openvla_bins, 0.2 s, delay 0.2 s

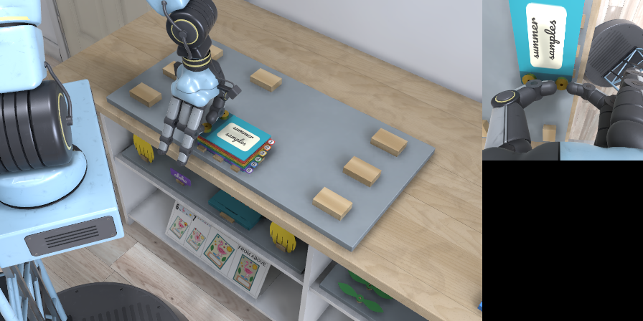R -82 -77 1320, 5 70 72, -60 59 -54, 16, tips 0 -22 158, 30 114 166, 0 17 160, -30 109 169. Camera 973, 0 -69 -72

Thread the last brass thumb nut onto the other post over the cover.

128 128 128 129 131 131 32 128 128 128 128 128 128 128 129 128 128 128 128
